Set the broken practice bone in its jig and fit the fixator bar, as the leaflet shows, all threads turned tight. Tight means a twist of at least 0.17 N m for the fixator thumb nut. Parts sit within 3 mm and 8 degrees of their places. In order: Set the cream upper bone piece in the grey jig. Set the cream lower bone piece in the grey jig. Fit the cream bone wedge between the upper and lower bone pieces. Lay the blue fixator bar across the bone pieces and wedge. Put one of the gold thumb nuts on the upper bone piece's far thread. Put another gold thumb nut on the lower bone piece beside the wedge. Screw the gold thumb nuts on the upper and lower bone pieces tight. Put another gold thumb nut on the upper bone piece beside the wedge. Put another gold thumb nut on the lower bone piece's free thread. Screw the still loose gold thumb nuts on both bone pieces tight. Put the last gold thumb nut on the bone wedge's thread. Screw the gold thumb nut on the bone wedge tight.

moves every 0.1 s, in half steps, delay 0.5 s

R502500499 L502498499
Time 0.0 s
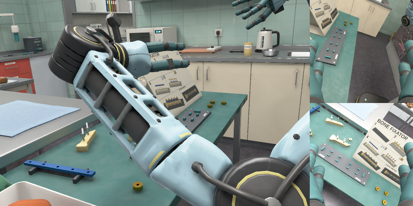C517 R575493482411543517501466594112t519434631i519566631m481566631r481434631e667531484 L500518394550522584584467458112t519566631i519434631m481434631r481566631e525542306

hold
R496500495497500500500
R488502492494498500500e491494505
R477506485490498498500e482490510
R467510480485498495500e473486515
R458514475481498493500e470480518
R450518472477498491500e464474520
R444524469477500488500e463468521
R442532466474504485500e460460521 L503500497
R441538469475508480500e459454522
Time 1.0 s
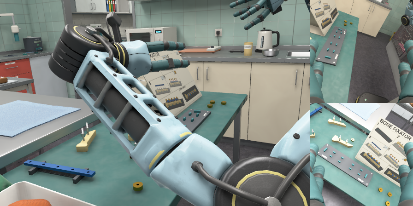C517 R573494481412544515500469595112t519434631i519566631m481566631r481434631e666530484 L500518394550522584584466458112t519566631i519434631m481434631r481566631e525542306

R443546473475514477500e460446521
R448554482476518475500e469444519
R455560494479524476500e472438513
R464562507482530476500e478440511
R474564522485536476500e487438509
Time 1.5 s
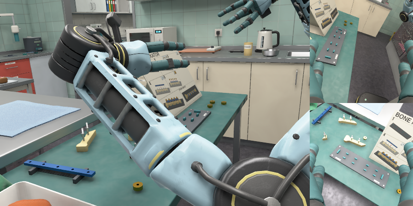C517 R561499475416554507499485599112t519434631i519566631m481566631r481434631e659524489 L500518394550522584584466458112t519566631i519434631m481434631r481566631e525542306

R485564534488540476500e490438506
R493562548489542478500e494442505
R503556556493544480500e498446501 Le500496500
R511550562494542484500e500450497
R518542561497540487500e506460498
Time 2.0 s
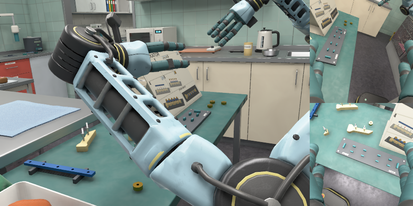C517 R551511473428569510514500599112t519434631i519566631m481566631r481434631e652513492 L500518394550522584584466458112t519566631i519434631m481434631r481566631e525542306

R520534557499536490500e509468498
R519528550499532493500e503474497
R517520538500524494500e503476497
R512512526500516497500e503482497
R509506513500510497500
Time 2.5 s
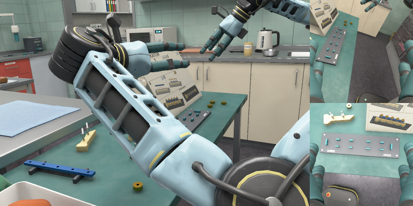C517 R550524484444579524543502590112t519434631i519566631m481566631r481434631e651501493 L500518394550522584584466458112t519566631i519434631m481434631r481566631e525542305

hold
hold
hold
hold
hold
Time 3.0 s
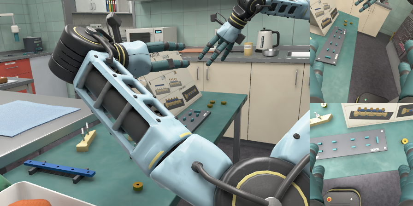C517 R553529493453582534559500581112t519434631i519566631m481566631r481434631e653495492 L500518394550522584584466458112t519566631i519434631m481434631r481566631e525542305

R503498497
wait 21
R503496500 L502496499
R503486500e500490500 L502486499e498488504
R503470500e500472500 L502470499e498472504
R503450497e498456501 L503452500e498456504
R503436497e497446500 L504438499e495444504
R503436497e497444500 L504436499e495442504
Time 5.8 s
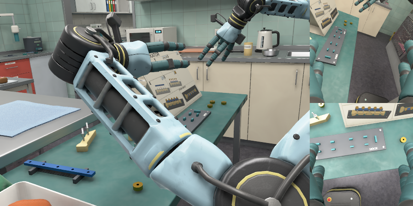C517 R554529493455582534560500580112t519434631i519566631m481566631r481434631e653495492 L500518394550522584584466458112t519566631i519434631m481434631r481566631e525542306

R502440499e497446500 L503440497e497444503
R502446499e498448501 L502446499e498448504
R502448499e498448501 L502448499e500448503
R502456499e500450500 L502456499e501450502
R502470499e500462500 L502470499e503462500
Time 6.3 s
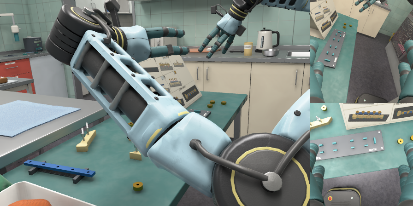C517 R554520493454582534560500580112t519434631i519566631m481566631r481434631e653489492 L500510394550522583584466458112t519566631i519434631m481434631r481566631e525536306

hold
hold
hold
hold
hold
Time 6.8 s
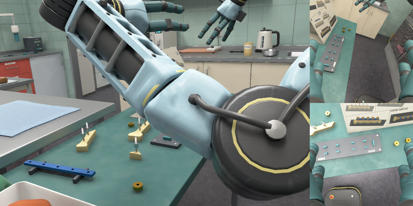C517 R554510493454582534560500580112t519434631i519566631m481566631r481434631e653478492 L500499394550522583584466458112t519566631i519434631m481434631r481566631e525525306

R504498499
B501499500
B507495502
B515490504
B525483506
B534477508
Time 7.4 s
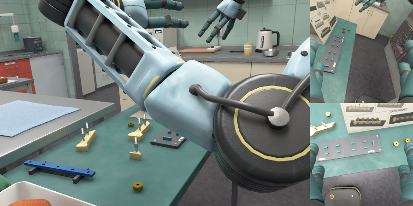C517 R554509493455582534560500580112t519434631i519566631m481566631r481434631e653475492 L500499394550522583584466458112t519566631i519434631m481434631r481566631e525523306

R499504508 B542472511
B548468512
B552465513
B555463514
B556462514
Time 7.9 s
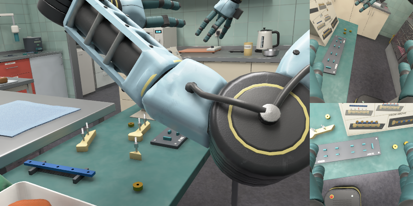C517 R551508497454582534559500580112t519434631i519566631m481566631r481434631e649475499 L498498398550522584585467459112t519566631i519434631m481434631r481566631e523523311

L504498499 B556462514
B554464513
B550467513
B545470511
B538474510
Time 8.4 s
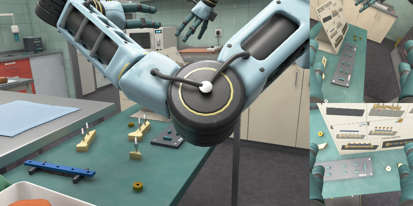C517 R534509523453582532556500583112t519434631i519566631m481566631r481434631e633475527 L486499421546522586586466462112t519566631i519434631m481434631r481566631e515523334

B530480507
B520486505
B511492503
hold
hold
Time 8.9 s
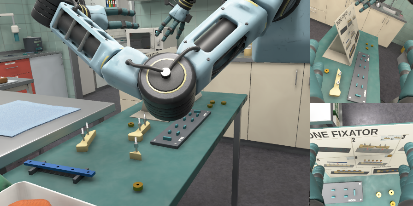C517 R515509549451582529552500586112t519434631i519566631m481566631r481434631e614475558 L471499446542522588588466467112t519566631i519434631m481434631r481566631e505523359

hold
hold
hold
hold
hold
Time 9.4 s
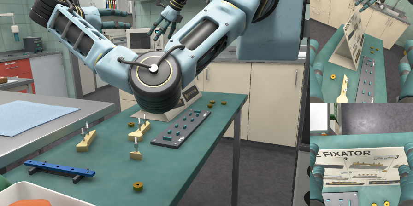C517 R508509558451582529550500586112t519434631i519566631m481566631r481434631e607475568 L466498454540522589589466468112t519566631i519434631m481434631r481566631e502523368

hold
hold
hold
hold
hold
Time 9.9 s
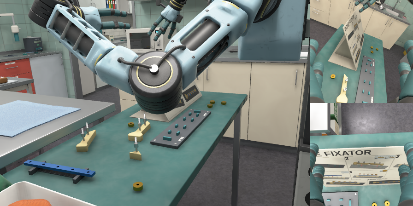C517 R508509558451582529550500586112t519434631i519566631m481566631r481434631e606475568 L466499453540522589589466468112t519566631i519434631m481434631r481566631e501523368

L511530512492502506500t500488500i500512500m500512500r500488500
L520560523485504513500
L530596538475506520500t500489500i500511500m500511500r500489500
L536614546471508525500t500489499i500511499m500511499r500489499
L539626551467508527500t500489498i500511500m500511500r500489500
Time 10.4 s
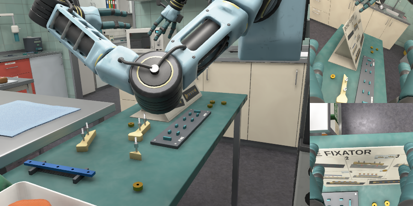C517 R508509558451582529550500586112t519434631i519566631m481566631r481434631e606475568 L466498453540522589589466468112t519566631i519434631m481434631r481566631e501523368

L539630551468508528500t500489493i500511495m500511495r500489495
L539630551468508528500t500485485i500512488m500512488r500488488
L539630551470508530500t500484483i500517482m500517482r500483482
L539630551469508533500t500487486i500514484m500514484r500486484
L541630550469508533500t500495495i500511489m500511489r500489489
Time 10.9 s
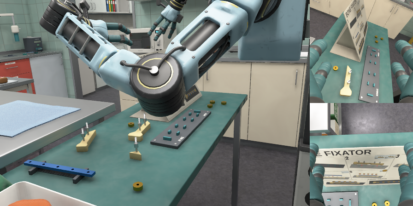C517 R508509558451582529550500586112t519434631i519566631m481566631r481434631e606475568 L470512458540535584590471469088t519552631i519447631m481447631r481553631e502524368

L539628551472506533500t500498497i500504495m500504495r500496495
L540624548473506532500t500499499i500502499m500502499r500498499
L537612545477506530500t500493496i500508497m500508497r500492497e511528541
L532596537481506525500t500498499i500504498m500504498r500496498
L521562524488504518500t500501500i500499499m500499499r500501499
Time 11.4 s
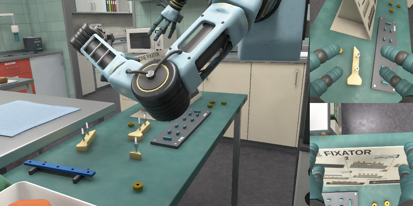C517 R508509558451582529550500586112t519434631i519566631m481566631r481434631e606475568 L478540469535561571593483469044t519529613i519469616m481469616r481531616e503527372

hold
L504508502
hold
hold
hold
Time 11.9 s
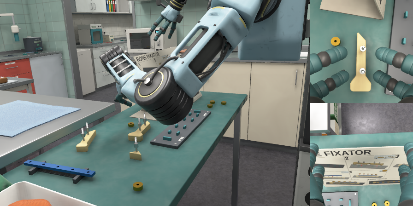C517 R508509558451582529550500586112t519434631i519566631m481566631r481434631e606475568 L485565479523579557594497465029t519523609i519477610m481477610r481523610e505532379

hold
hold
L502498496
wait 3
Lm500506504r500494504
hold
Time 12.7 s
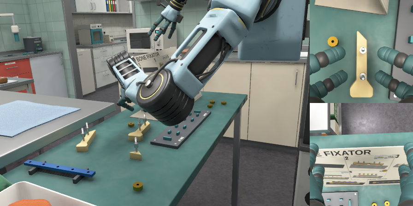C517 R508509558451582529550500586112t519434631i519566631m481566631r481434631e606475568 L486570481520581554594500465036t519526610i519474610m481474610r481526610e505533381

Lm500506504r500494504
Lm500506504r500494504
Lm500507503r500493503
Lm500507503r500493503
Lm500506503r500494503
Lm500502504r500498504
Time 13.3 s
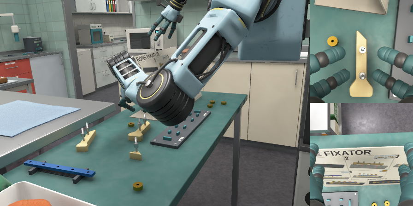C517 R508509558451582529550500586112t519434631i519566631m481566631r481434631e606475568 L486569480520581554594500465036t519526610i519474610m481478614r481522614e505533381

Lm500499504r500501504
Lm500497504r500503504
Lm500496504r500504504
Lm500496504r500504504
Lm500495504r500505504
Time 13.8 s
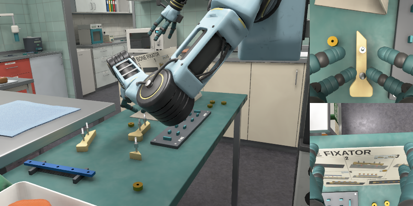C517 R508509558451582529550500586112t519434631i519566631m481566631r481434631e606475568 L486569480520581554594500465036t519526610i519474610m481486618r481514618e505533381

Lm500495504r500505504
L502510499m500495504r500505504
L502530499m500495503r500505503
L503552498m500494503r500506503
L502568496m500495503r500505503
L502570496
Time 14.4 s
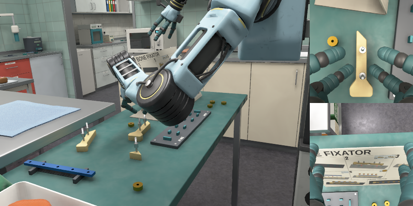C517 R508509558451582529550500586112t519434631i519566631m481566631r481434631e606475568 L486569480520581554594500465036t519526610i519474610m481480626r481520626e505533381

L501560497
L502546499500498500500
L502532499
L503520498
hold
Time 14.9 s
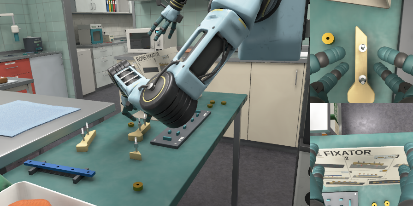C517 R508509558451582529550500586112t519434631i519566631m481566631r481434631e606475568 L486578480521581554594500465036t519526610i519474610m481473630r481527630e507535381

L501502497
hold
hold
Lm500511500r500489500
Lm500512500r500488500
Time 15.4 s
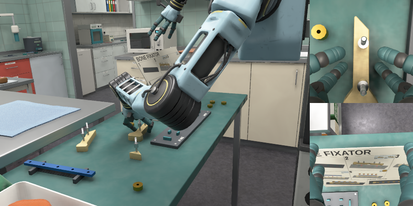C517 R508509558451582529550500586112t519434631i519566631m481566631r481434631e606475568 L486586480520581554594500465036t519526610i519474610m481472631r481528631e509536382

Lm500512500r500488500
Lm500513498r500487498
Lm500513498r500487498
Lm500514497r500486497
hold
hold
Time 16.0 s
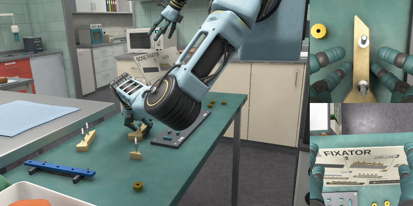C517 R508509558451582529550500586112t519434631i519566631m481566631r481434631e606475568 L486587480520581554594500465036t519526610i519474610m481480631r481520631e509536382

hold
L503470498
L512440497500502500500e493492493
L544422490501506502500e497490478
L583428480500510500500e508494466
L619454473500514500500e520500455
L637480468499518498500
L633500468499518498500
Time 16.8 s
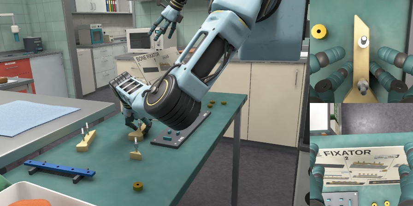C517 R508509558451582529550500586112t519434631i519566631m481566631r481434631e606475568 L486585480520581554594500465036t519526610i519474610m481482633r481518633e509536381

L616506472501516497500
L577506482
L541504489
hold
hold
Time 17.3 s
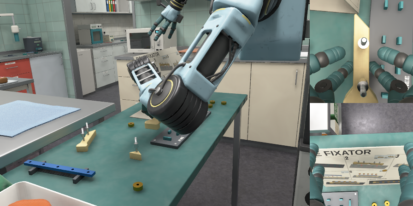C517 R508509558451582529550500586112t519434631i519566631m481566631r481434631e606475568 L505574476524582552591500458036t519526610i519474610m481482633r481518633e511535374

hold
L502498499
L502506499498502501500
L502518499495502503500
L502528499492502503500
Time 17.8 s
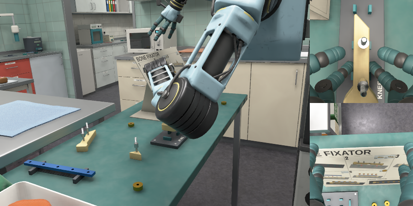C517 R508509558451582529550500586112t519434631i519566631m481566631r481434631e606475568 L518575473527581551588500453036t519526610i519474610m481482633r481518633e514536369

L502530499492502503500
L502526499494502502500
L502520499497500502500
L502516499
L502516499
L502514499
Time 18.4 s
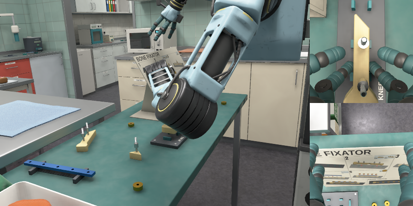C517 R508509558451582529550500586112t519434631i519566631m481566631r481434631e606475568 L518578473527583549588499452036t519526610i519474610m481482633r481518633e514536370

L501512497
L501508497
hold
hold
Lm500493500r500507500
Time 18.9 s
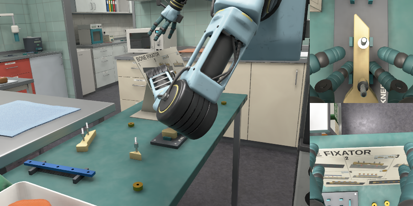C517 R508509558451582529550500586112t519434631i519566631m481566631r481434631e606475568 L518583473526584547588499452036t519526610i519474610m481482633r481518633e515537372

Lm500487500r500513500
hold
Lm500488499r500511499
Lm500488499r500502500
L502500499m500493499r500498500
Lm500502499r500497499
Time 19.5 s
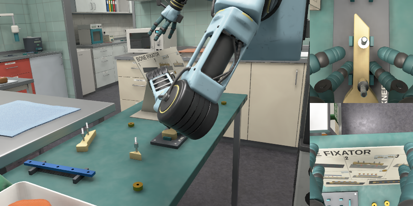C517 R508509558451582529550500586112t519434631i519566631m481566631r481434631e606475568 L518584473526584547588499452036t519526610i519474610m481480633r481520633e515537372

Lm500506499
Lm500506499
hold
Lm500502500r500501499
hold
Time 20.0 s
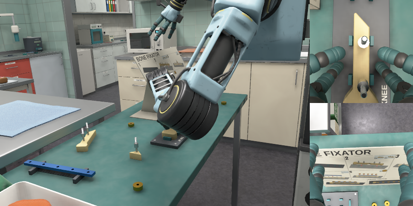C517 R508509558451582529550500586112t519434631i519566631m481566631r481434631e606475568 L518584473526584547588499452036t519526610i519474610m481465632r481529633e515537372

Lm500501500
hold
L502482499
L502448499e492496503
L499410498e482490505
L493380497498500501500e472484512
L471380496497496502500
L435400493491490504500
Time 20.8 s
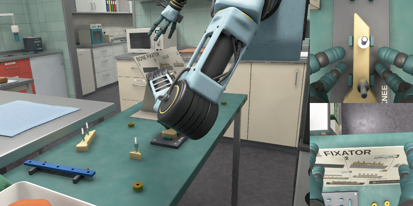C517 R508509558451582529550500586112t519434631i519566631m481566631r481434631e606475568 L518584473526584547588499452036t519526610i519474610m481471631r481528631e515537372

L400438490487484506500
L375476490484480508500
L364504488481478508500
L359520487481476508500
L357524485481476508500e471484536
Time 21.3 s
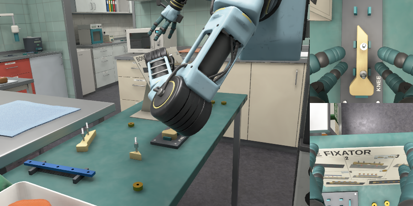C517 R508509558451582529550500586112t519434631i519566631m481566631r481434631e606475568 L516567473525585547588500453036t519526610i519474610m481471631r481529631e511535373

L356526486481476508500
L356526486480478509500
L357526488480478509500
L359526487478476507500
L361526487480476506500
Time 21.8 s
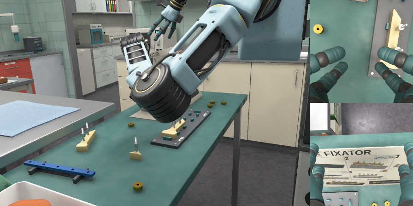C517 R508509558451582529550500586112t519434631i519566631m481566631r481434631e606475568 L492561471516590539594499465036t519526610i519474610m481471631r481529631e503529378

L370524489480478506500
L384522489483482507500
L412516491487486506500
L449508493
hold
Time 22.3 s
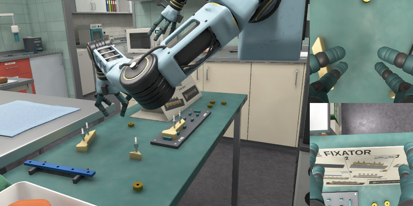C517 R508509558451582529550500586112t519434631i519566631m481566631r481434631e606475568 L461567469507596528598499480036t519526610i519474610m481471631r481529631e496525387

hold
hold
hold
hold
hold
